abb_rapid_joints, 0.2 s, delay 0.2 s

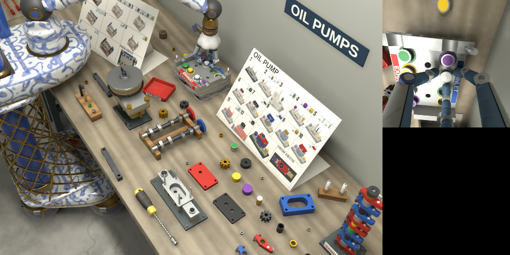R joints 24 69 -11 51 12 63 -10, 601 -294 72, -3 3 -100, 91 -42 -4, 32, tips 0 -24 146, 21 12 147, -20 12 146. Torso joints 583. Base. Camera -229 -1432 1236, 37 56 -74, 84 -55 1
MoveAbsJ [24.3,68.8,-10.8,51.4,12.4,62.9,-9.5], vmax, fine, tool0;
g_MoveTo 31.7;
Set_thumb [0.0,-24.2,146.3];
Set_index [20.6,11.8,146.5];
Set_middle [-20.3,12.0,146.1];
Set_torso [582.8];
Set_base [0.0,0.0,0.0];

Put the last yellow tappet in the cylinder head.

MoveAbsJ [24.3,68.1,-10.9,51.7,12.3,63.3,-9.5], vmax, fine, tool0;
g_MoveTo 35.1;
Set_thumb [0.0,-25.1,146.2];
Set_index [22.0,12.4,146.5];
Set_middle [-22.0,13.0,146.1];
Set_base [0.1,0.0,0.0];
